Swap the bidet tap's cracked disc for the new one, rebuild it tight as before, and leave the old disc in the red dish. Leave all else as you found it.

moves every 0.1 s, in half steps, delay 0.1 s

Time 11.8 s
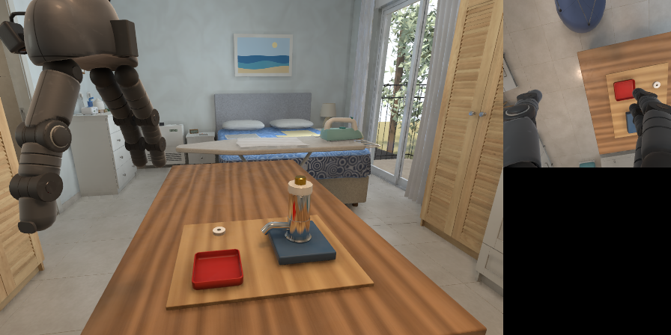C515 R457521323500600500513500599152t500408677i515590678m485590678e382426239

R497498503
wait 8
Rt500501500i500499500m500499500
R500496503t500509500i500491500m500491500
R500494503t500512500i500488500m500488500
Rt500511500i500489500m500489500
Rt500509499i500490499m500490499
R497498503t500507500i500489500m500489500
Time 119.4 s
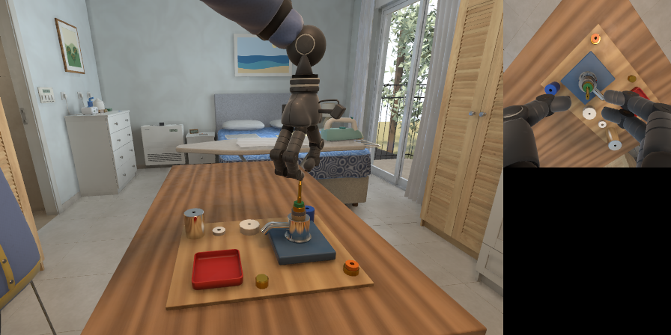C515 R525545392500600500438500422048t500464658i515535660m485535660e444443314

hold
hold
R497514500t500503500i500497500m500497500
R497534500t500502501i500498500m500498500
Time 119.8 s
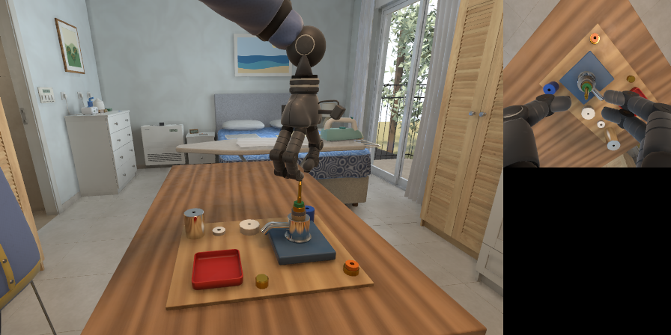C515 R525545392500600500438500422048t500464658i515535660m485535660e444443314

R498556501t500503500i500497500m500497500
R497572503t500503500i500497500m500497500
R497576503t500501500i500499500m500499500
R496570501
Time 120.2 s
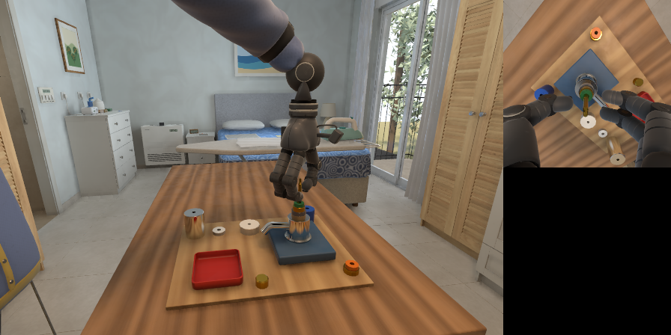C515 R525559392500600500438499422041t500467658i515531660m485531660e449448312

R496552501
R497530503
R497514503
hold
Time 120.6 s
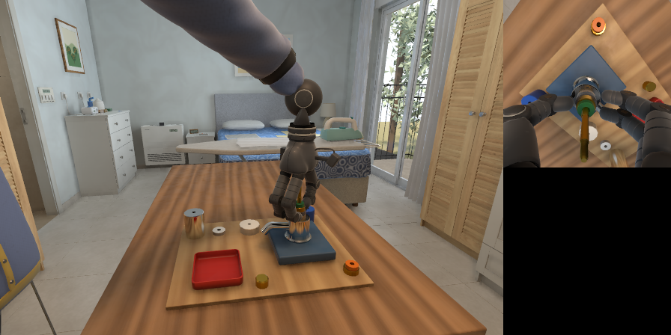C515 R525569392500600500438500422041t500467659i515531660m485531660e453454310

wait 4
R498496501
hold
hold
hold
Rt500509500i500492500m500492500
Rt500501500i500500501m500499500
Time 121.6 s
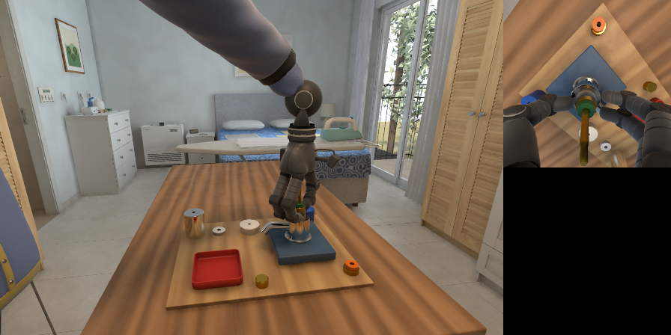C515 R525569392500600500438500422041t500467659i515531660m485531660e454455310

Rt500503499i500498500m500498500
Rt500497500i500495500m500495500
Ri500495500m500495500
Ri500495500
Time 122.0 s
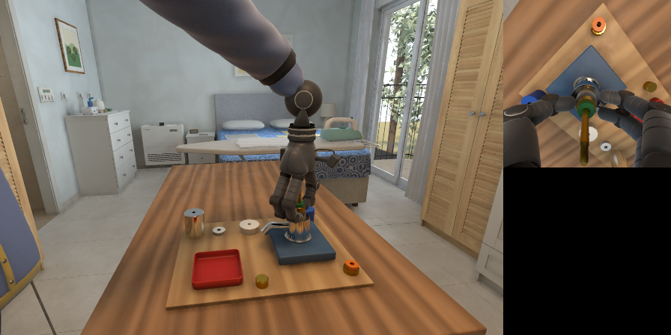C515 R525570392500600500438500422035t500470658i515528660m485528660e454455310

Ri500495500m500495500
Rt500503499i500499500m500499500
Rt500506498i500497499m500497499
Rt500507500i500498500m500498500
Rt500501500i500499500m500500501
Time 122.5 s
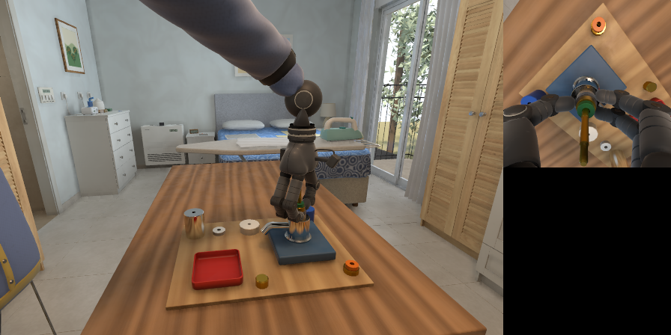C515 R525570392500600500438500422028t500471658i515522660m485522660e454455310

Rt500503499i500498499m500499499
Rt500505497i500496498m500496498
Rt500507497i500495498m500495498
R498492501
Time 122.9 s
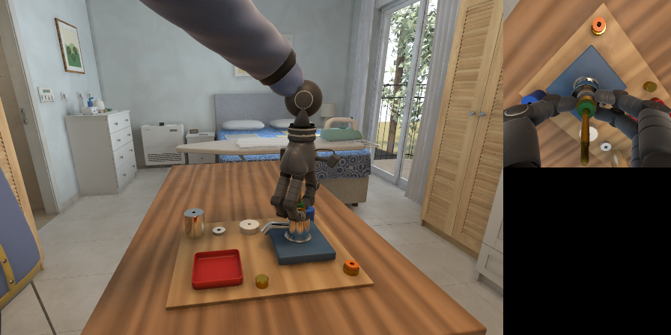C515 R525570392500600500438500422024t500473658i515520659m485520659e454455310

R497480503t500508498i500494499m500495499e494492508
R497462503i500494498
R498444501t500508497m500494498
R498436501
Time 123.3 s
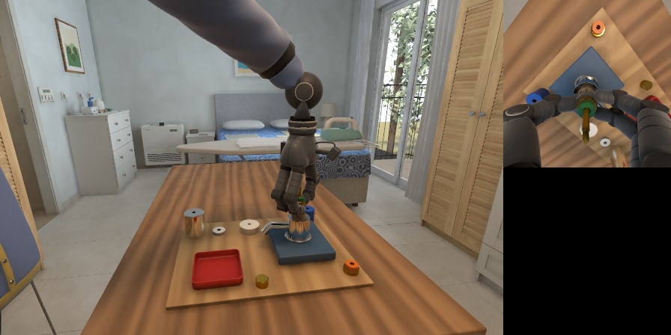C515 R525564392500600500438500422023t500474659i515520660m485519660e452452311

R498436501
R497446503
R497460503
R498476501
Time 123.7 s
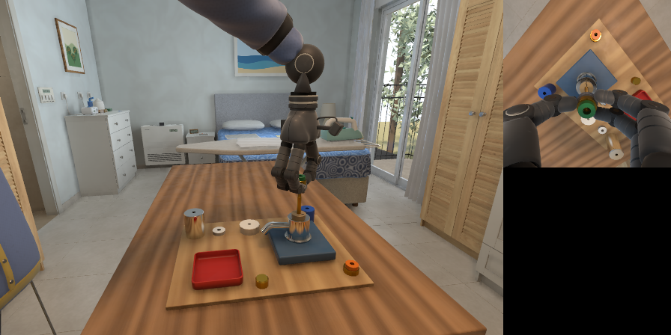C515 R525552392500600500438500422023t500474658i515520660m485519660e447446312

hold
hold
hold
R497480503
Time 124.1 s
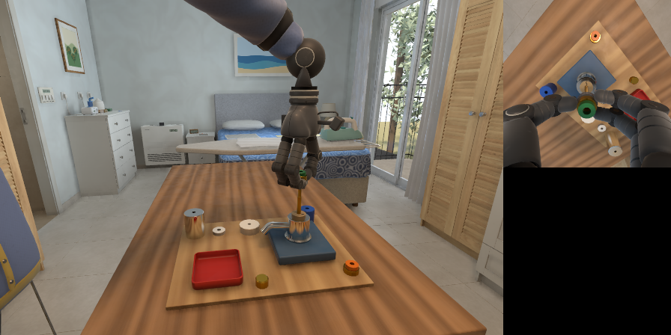C515 R525550392500600500438500422023t500474658i515520660m485519660e446445313

R496464501
R491458495500494500500
R485466481500486500500
R472480459500476500500
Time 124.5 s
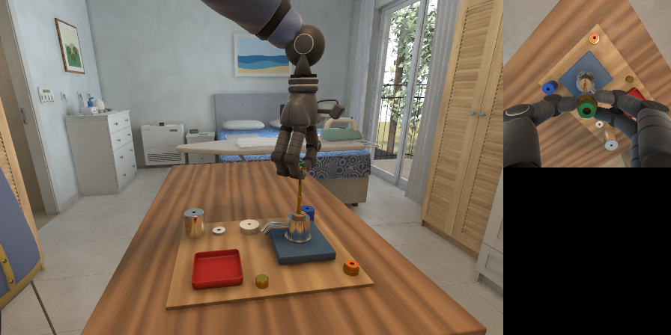C515 R524544391500600500440500420023t500474658i515520660m485519660e443442313

R456492440500470500500
R449506428500466500500
R448516426500464500500
R451536434498464501500e484490430
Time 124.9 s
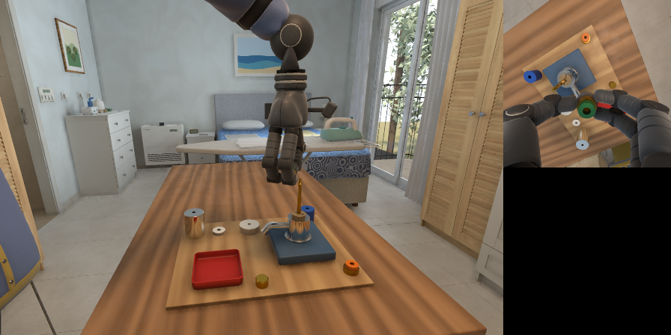C515 R515544377500600500461500408023t500474658i515520660m485519660e438436299

R458554442498464501500e496504438
R465570454498464501500e522534435
R472580463501464502500e531544443
R476580468500466500500e525534461
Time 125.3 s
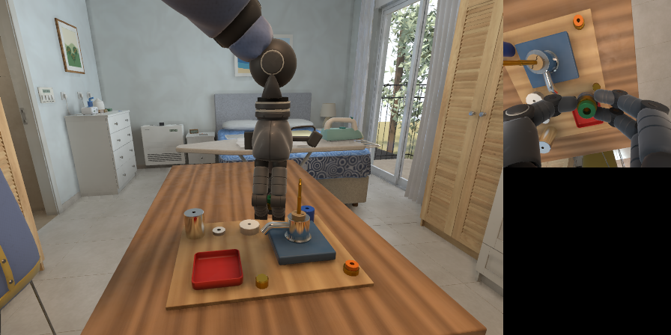C515 R507557365500600500488500401023t500474658i515520660m485519660e438437283

R476574473500468500500e529540463
R480554482500474500500e532548461
R487536484500484500500e524538473
R494514492500492500500
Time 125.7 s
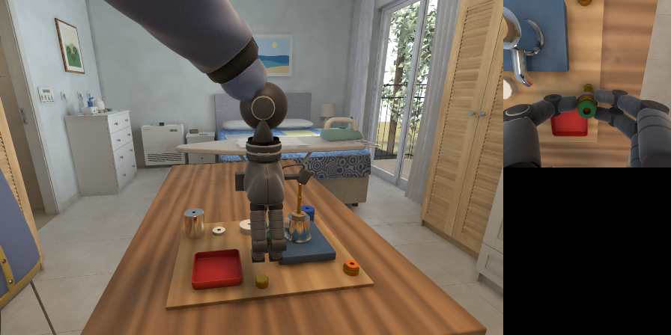C515 R503572359500600500510500400023t500474658i515520660m485519660e443445274

R496502501
hold
hold
R498512501
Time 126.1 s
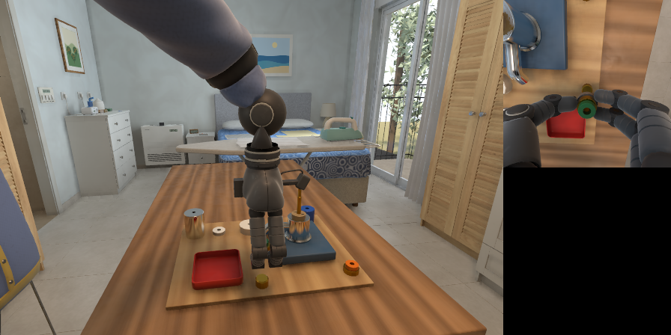C515 R503574359500600500512500401023t500474658i515520660m485519660e444447273

R497532500t500506498i500495498m500496499
R497550500t500505498i500496498
R497554503m500497499
R497542503t500504498
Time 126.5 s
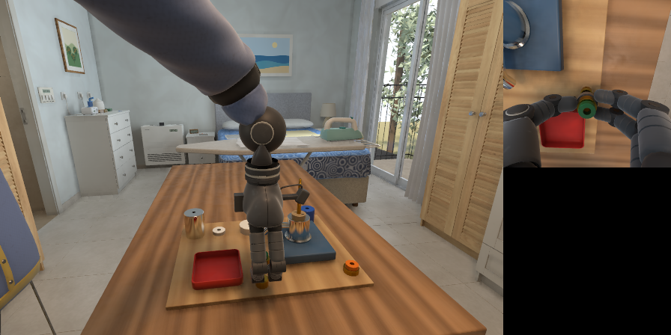C515 R502582358500600500512500401023t500474659i515520660m485520660e447451272

R497524503
R497510503i500497499
hold
Rt500504499m500498499
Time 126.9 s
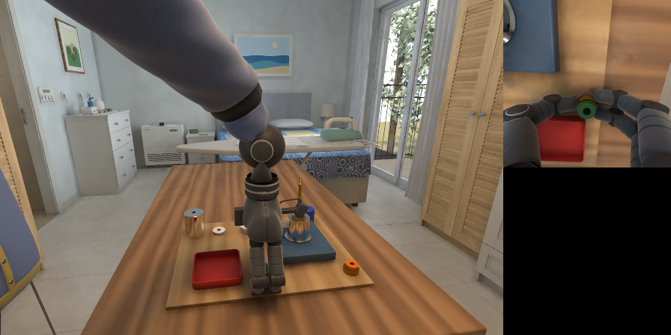C515 R502587359500600500512500401024t500474658i515520660m485520660e450455273

hold
Rt500503499i500498499
Rt500501500i500499500m500499500
Rt500499500i500501500m500501500
R498498501500498500500t500498500i500502500m500502500
Rt500497500i500504500m500504500
R498498501499498498500t500496500i500505500m500505500
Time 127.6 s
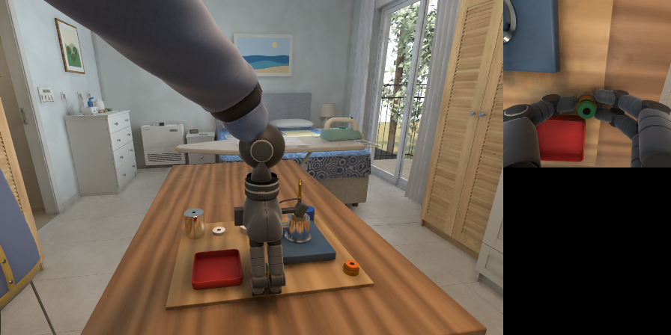C515 R502587359500600500512500401027t500472659i515521660m485521660e450455273

R498494501t500492500i500510500m500510500
R498482501500498500500t500496500i500508500
R498466501
R500444503500502500500t500501500e481474502
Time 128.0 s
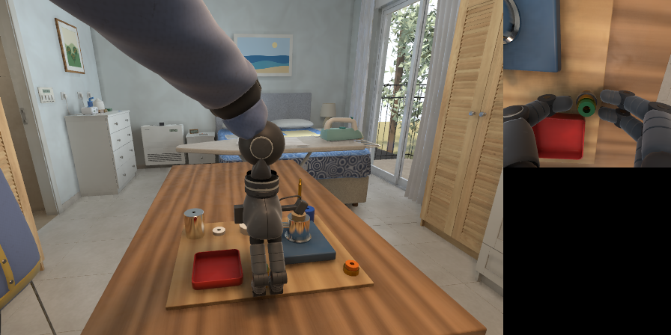C515 R502585359500600500514500401042t500466659i515530660m485530660e449454273

R502428509500506500500e476466509
R511422522500512500500
R519422533498516501500
R527420540498518501500
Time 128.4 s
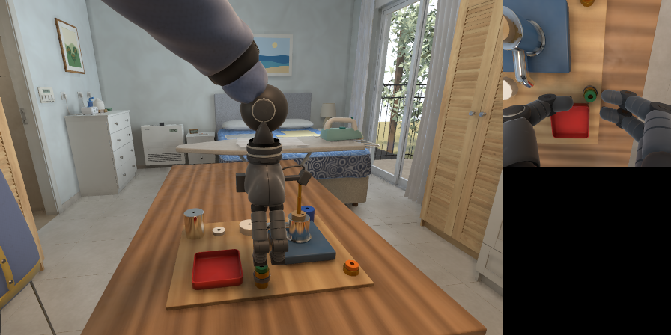C515 R504570362500600500507500400042t500467659i515531660m485532660e444447274

R529418546500520500500
R530420550500520500500
R534424555499520498500
R540438565499520498500
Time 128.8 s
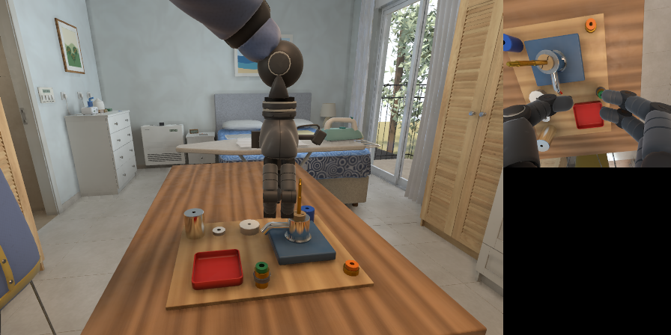C515 R511553371500600500492500400042t500467659i515531660m485532660e442442284

R545454571499518498500
R547476573500518500500
R542490567500516500500
R532498549499512498500
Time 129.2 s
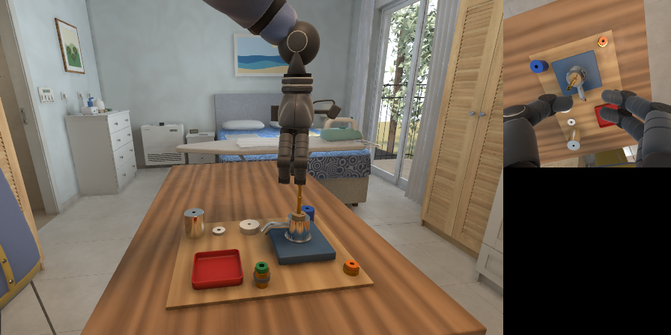C515 R521545386499600500478500402042t500467659i515531660m485532660e444442303

R519498533500508497500
R507498515
hold
hold
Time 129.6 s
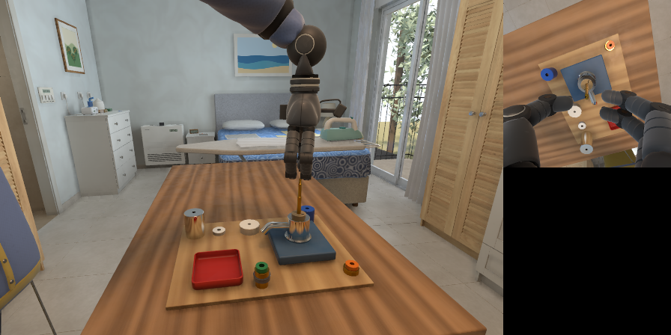C515 R525545392500600500473500404042t500467659i515531660m485532660e446445313

R497498503
hold
hold
R497514503t500502500i500499500m500498500
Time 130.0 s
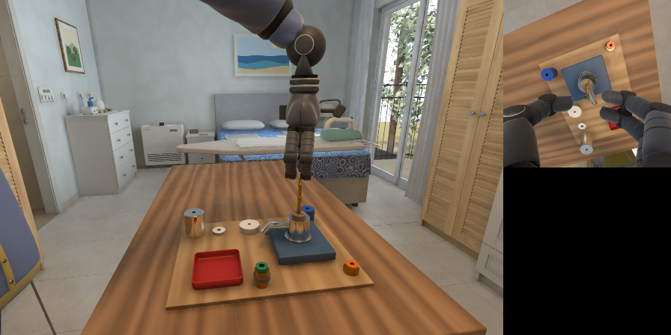C515 R525545392500600500473500404042t500467659i515531660m485532660e446445312

R497536503
R500560503e523528499
R500576503i500499500e530538496
R497580503e533544493
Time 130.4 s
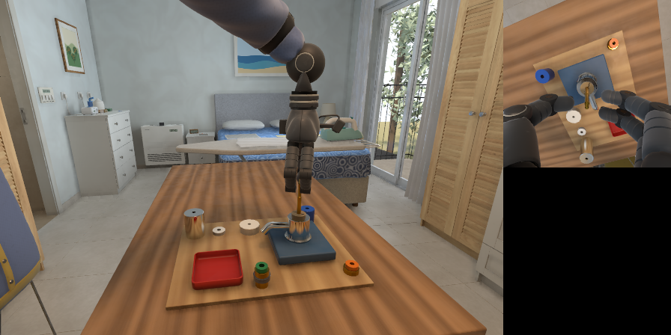C515 R526555392500600500473500404039t500468659i515531660m485530660e449448312

R496574501500500500500
R496554501
R498534501
R498512501
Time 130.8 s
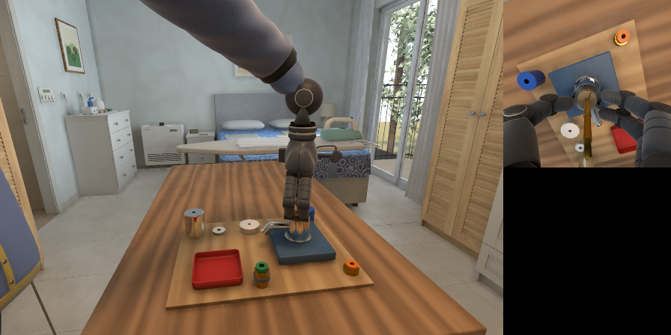C515 R525569392500600500473500404039t500468659i515530660m485530660e454456310

R497502500
hold
hold
Rt500504500i500496500m500496500
Rt500511500i500489500m500489500
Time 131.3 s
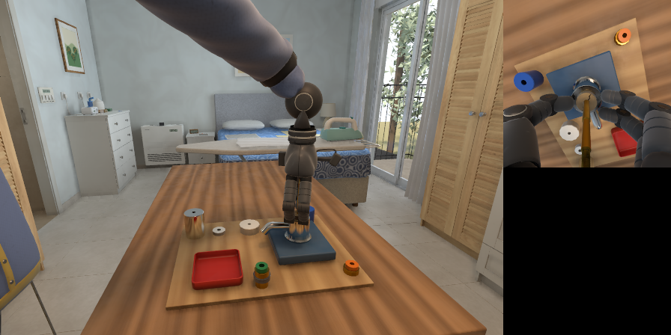C515 R525571392500600500473500404039t500468659i515530660m485530660e455457309

Rt500502499i500498499m500499499
Rt500501500i500498500m500498500
Rt500497499i500499500m500499500
Rt500501499i500496500m500496500
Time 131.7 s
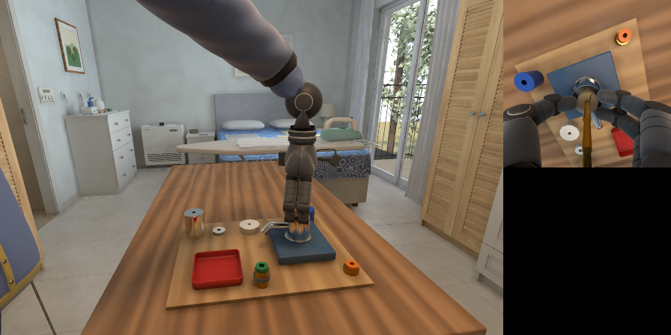C515 R525571392500600500473500404030t500473659i515525660m485525659e455457309

Rt500504497i500494498m500494498
Rt500507497i500493497m500493497
Rt500507498i500494498m500494498
hold
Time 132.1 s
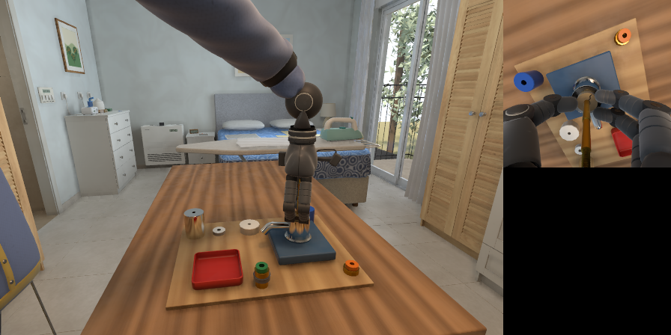C515 R525571392500600500473500404024t500474657i515521659m485521659e455457309

hold
Rt500506498i500494498m500494498
Ri500493498m500493498
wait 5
R497498503
R497484503
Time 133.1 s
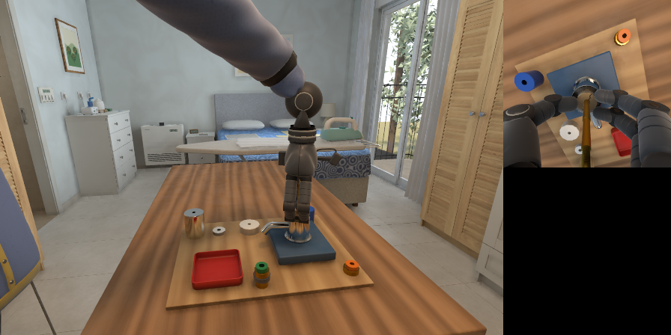C515 R525570392500600500473500404023t500475658i515520660m485520660e455457309

R498464501
R498440501
R497422503
R498414504
